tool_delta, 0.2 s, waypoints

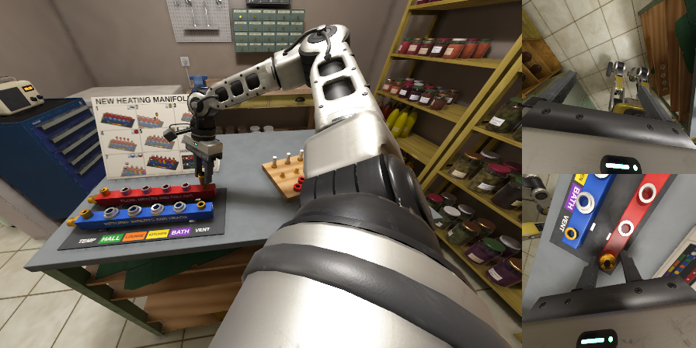R -177 335 414, -16 97 -18, -76 0 65, 39. L -359 108 -194, 0 100 0, 47 0 88, 110. Base. Head -62 38. Camera 426, 0 62 78, 100 0 0

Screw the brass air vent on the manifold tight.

R500500501510494455500 L500500500 B500500500
